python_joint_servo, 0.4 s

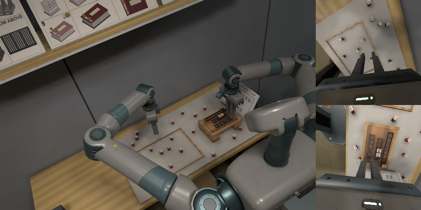R joints 87 45 -80 123 92 -98 -13, 502 -202 938, 1 0 -100, 100 1 1, 15. L joints 107 34 -108 97 -77 81 133, 628 176 960, 0 0 -100, 96 -30 0, 27. Torso joints 650. Base. Camera -229 418 1968, 69 -23 -69, -46 -87 -17
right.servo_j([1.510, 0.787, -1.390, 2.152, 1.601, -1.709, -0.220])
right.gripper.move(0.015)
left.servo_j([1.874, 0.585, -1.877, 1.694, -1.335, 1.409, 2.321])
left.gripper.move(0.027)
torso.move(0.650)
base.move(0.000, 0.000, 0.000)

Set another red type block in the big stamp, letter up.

right.servo_j([1.503, 0.789, -1.393, 2.152, 1.594, -1.705, -0.214])
right.gripper.move(0.009)
